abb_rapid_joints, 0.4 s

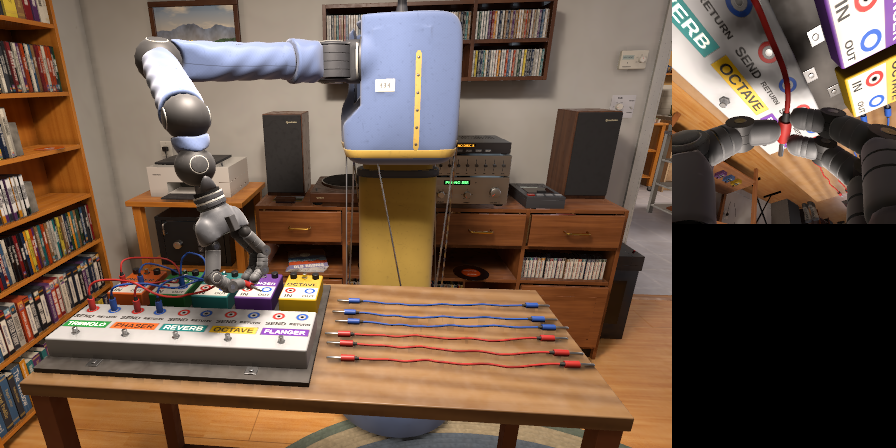R joints 91 51 -109 91 -58 13 -18, 809 -330 140, 5 33 -94, -87 48 12, 6, tips 0 -15 158, 15 15 158, -15 14 161. Torso joints 821. Base. Camera 1542 -36 537, -94 -13 -33, -13 99 -1
MoveAbsJ [91.5,51.2,-108.6,91.2,-58.3,13.2,-18.5], vmax, fine, tool0;
g_MoveTo 6.5;
Set_thumb [0.0,-14.8,158.4];
Set_index [15.2,14.5,158.4];
Set_middle [-15.2,13.9,161.0];
Set_torso [821.4];
Set_base [0.0,0.0,0.0];

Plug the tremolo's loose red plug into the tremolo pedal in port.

MoveAbsJ [90.3,57.1,-101.8,93.4,-60.5,16.3,9.2], vmax, fine, tool0;
g_MoveTo 0.0;
Set_thumb [0.0,-0.8,150.4];
Set_index [15.2,5.5,154.3];
Set_middle [-15.2,-3.1,152.0];
Set_torso [823.6];
Set_base [0.1,0.1,0.0];
